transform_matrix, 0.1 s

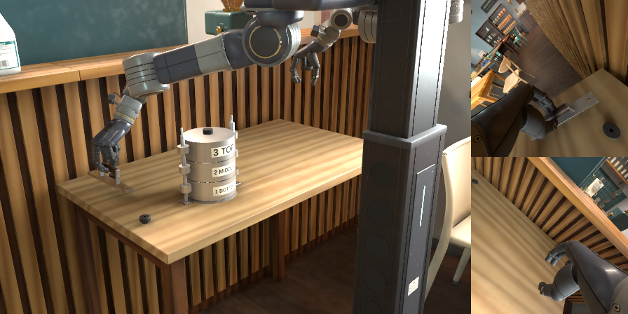R 402 -292 256, 0 0 -100, 99 12 0, 44, tips 15 17 124, 23 76 125, 6 76 125, -10 40 66, -21 39 60. L 595 345 80, 1 0 -100, 5 -100 0, 13, tips 15 -31 124, 23 -58 125, 7 -59 125, -10 -40 60, -21 -40 55. Base. Camera -625 969 579, 69 -64 -34, -68 -73 -2
right matrix: -0.116 0.993 -0.001 0.402 0.993 0.116 0.002 -0.292 0.002 -0.001 -1.000 0.256; gripper: 0.044; thumb: 0.015 0.017 0.124; index: 0.023 0.076 0.125; middle: 0.006 0.076 0.125; ring: -0.010 0.040 0.066; little: -0.021 0.039 0.060
left matrix: 0.999 0.052 0.007 0.595 0.052 -0.999 0.005 0.345 0.008 -0.004 -1.000 0.080; gripper: 0.013; thumb: 0.015 -0.031 0.124; index: 0.023 -0.058 0.125; middle: 0.007 -0.059 0.125; ring: -0.010 -0.040 0.060; little: -0.021 -0.040 0.055
base: 0.000 0.000 0.000

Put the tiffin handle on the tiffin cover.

right matrix: -0.295 0.956 -0.003 0.401 0.956 0.295 0.002 -0.246 0.002 -0.002 -1.000 0.254; index: 0.024 0.077 0.125
left matrix: 0.994 -0.105 0.007 0.563 -0.105 -0.995 0.004 0.339 0.007 -0.005 -1.000 0.116; gripper: 0.000; thumb: 0.017 -0.050 0.118; index: 0.022 -0.049 0.122; middle: 0.006 -0.050 0.121; ring: -0.010 -0.041 0.057; little: -0.021 -0.040 0.053
